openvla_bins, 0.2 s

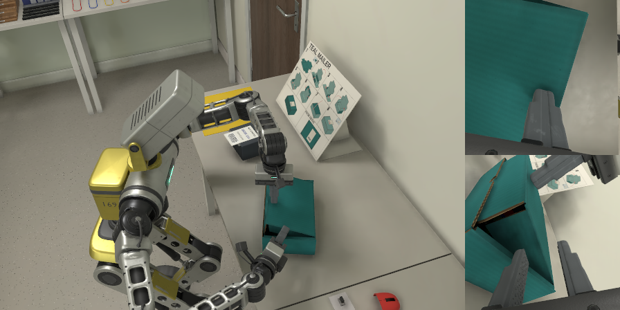R 145 233 1329, 44 -52 73, 29 -69 -67, 34. L 129 134 1403, 6 79 61, -99 -1 11, 0. Base. Camera 1187, -6 -74 -67

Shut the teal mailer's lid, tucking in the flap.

127 136 114 120 124 144 79 125 138 137 128 128 128 0 128 128 128
